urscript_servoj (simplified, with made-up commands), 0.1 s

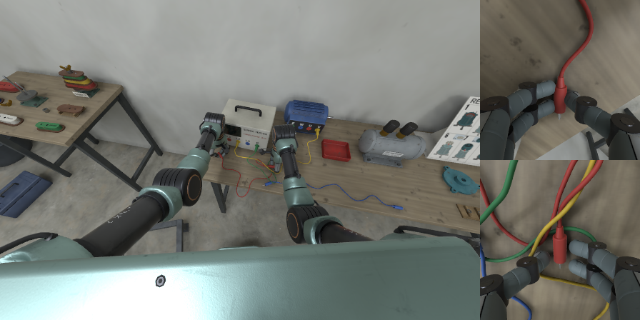R joints 20 -7 78 -9 -99 5, 527 -196 17, 0 -4 -100, 100 -8 0, 19, tips 0 -19 145, 12 18 146, -12 17 146. L joints 43 -17 38 -14 -81 -46, 612 74 16, 3 2 -100, -51 86 0, 8, tips 0 13 145, 12 -13 146, -12 -12 146. Torso joints 734. Base. Camera 123 -4 721, 54 -3 -84, -5 -100 0
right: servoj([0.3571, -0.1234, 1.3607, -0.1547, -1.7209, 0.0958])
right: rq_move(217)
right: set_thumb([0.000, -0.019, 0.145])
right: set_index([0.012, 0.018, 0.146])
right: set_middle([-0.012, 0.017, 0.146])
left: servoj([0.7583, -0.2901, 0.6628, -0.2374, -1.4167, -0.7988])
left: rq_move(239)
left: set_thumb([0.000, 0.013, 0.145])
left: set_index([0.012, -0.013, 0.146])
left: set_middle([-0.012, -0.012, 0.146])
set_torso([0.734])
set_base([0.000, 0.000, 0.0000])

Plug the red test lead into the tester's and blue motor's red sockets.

right: servoj([0.3619, -0.1330, 1.3461, -0.1626, -1.7119, 0.0998])
right: rq_move(255)
right: set_thumb([0.000, -0.007, 0.141])
right: set_index([0.012, 0.009, 0.143])
right: set_middle([-0.012, 0.008, 0.143])
left: servoj([0.7599, -0.2897, 0.6546, -0.2366, -1.4104, -0.7974])
left: rq_move(255)
left: set_thumb([0.000, -0.001, 0.139])
left: set_index([0.012, -0.003, 0.143])
left: set_middle([-0.012, -0.001, 0.142])
set_base([0.000, 0.000, 0.0001])
